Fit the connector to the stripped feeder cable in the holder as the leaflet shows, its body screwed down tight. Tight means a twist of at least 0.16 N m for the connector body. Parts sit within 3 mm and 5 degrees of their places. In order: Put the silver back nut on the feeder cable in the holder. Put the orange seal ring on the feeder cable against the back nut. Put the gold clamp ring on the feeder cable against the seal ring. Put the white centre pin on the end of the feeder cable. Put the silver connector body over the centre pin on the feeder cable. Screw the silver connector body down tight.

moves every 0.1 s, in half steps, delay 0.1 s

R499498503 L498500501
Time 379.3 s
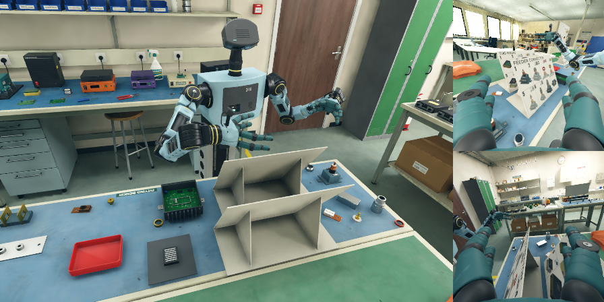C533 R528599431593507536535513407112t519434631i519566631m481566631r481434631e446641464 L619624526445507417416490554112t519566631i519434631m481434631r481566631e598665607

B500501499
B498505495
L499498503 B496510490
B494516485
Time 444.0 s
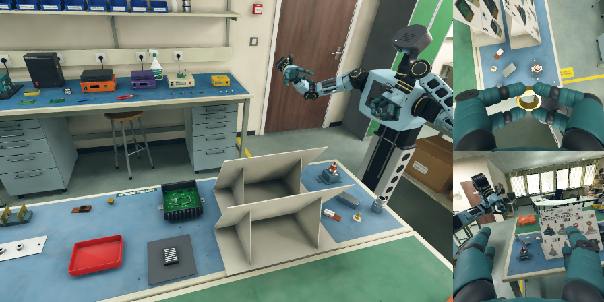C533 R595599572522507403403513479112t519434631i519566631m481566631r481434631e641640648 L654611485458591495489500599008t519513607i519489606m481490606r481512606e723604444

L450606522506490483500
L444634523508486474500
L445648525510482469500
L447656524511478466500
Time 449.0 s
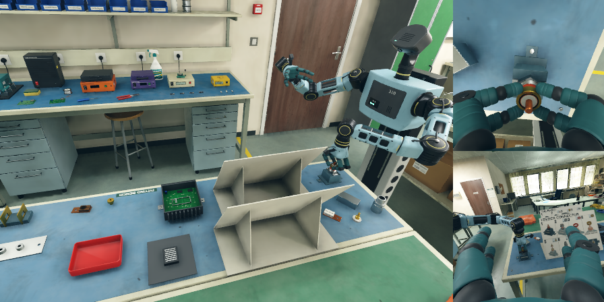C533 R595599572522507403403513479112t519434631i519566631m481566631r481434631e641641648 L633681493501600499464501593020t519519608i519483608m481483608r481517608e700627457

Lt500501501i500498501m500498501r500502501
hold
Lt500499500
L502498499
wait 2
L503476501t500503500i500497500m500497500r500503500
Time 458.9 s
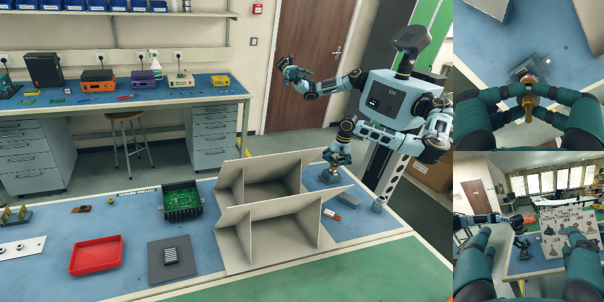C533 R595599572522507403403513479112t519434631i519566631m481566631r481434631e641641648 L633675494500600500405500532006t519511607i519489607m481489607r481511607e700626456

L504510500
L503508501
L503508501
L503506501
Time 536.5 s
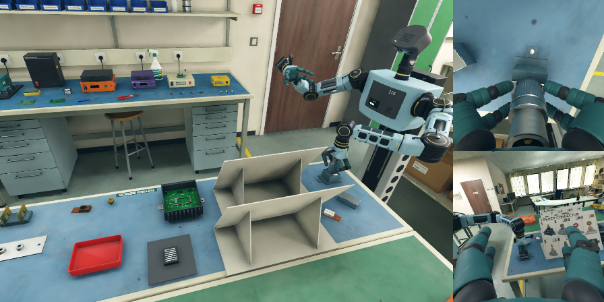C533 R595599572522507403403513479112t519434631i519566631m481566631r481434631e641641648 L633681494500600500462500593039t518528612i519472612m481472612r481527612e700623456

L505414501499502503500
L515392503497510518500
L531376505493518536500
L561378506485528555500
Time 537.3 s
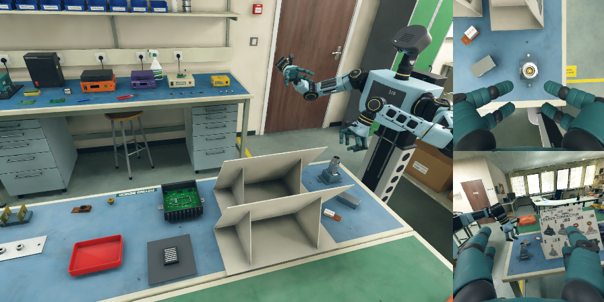C533 R595599572522507403403513479112t519434631i519566631m481566631r481434631e641641648 L643651495466594493478499598039t518528612i519472612m481472612r481527612e716613446

hold
hold
hold
L505498501
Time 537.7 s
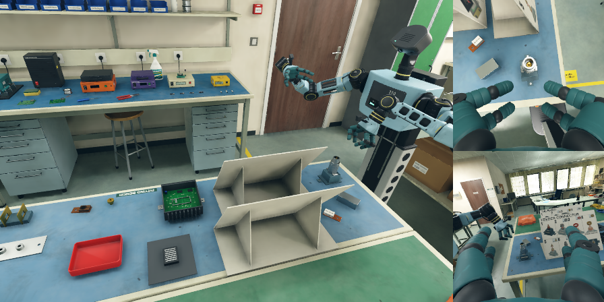C533 R595599572522507403403513479112t519434631i519566631m481566631r481434631e640641647 L648648496457590492484501599039t518528612i519472612m481472612r481527612e722612444

hold
hold
hold
hold
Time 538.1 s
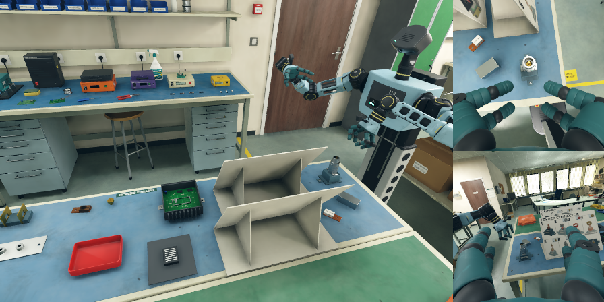C533 R595599572522507403403513479112t519434631i519566631m481566631r481434631e640641648 L649648496458590492484501599039t518528612i519472612m481472612r481527612e722612444

hold
hold
hold
hold
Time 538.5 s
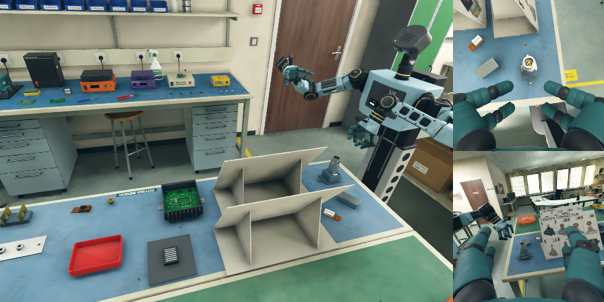C533 R595599572522507403403513479112t519434631i519566631m481566631r481434631e640641648 L649648496458590492484501599039t518528612i519472612m481472612r481527612e722612444

hold
hold
hold
hold
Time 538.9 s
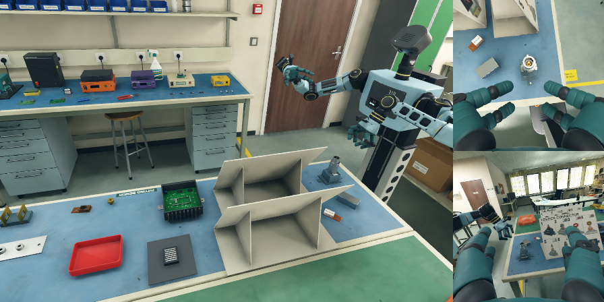C533 R595599572522507403403513479112t519434631i519566631m481566631r481434631e640641648 L649648496458590492484501599039t518528612i519472612m481472612r481527612e722612444

done
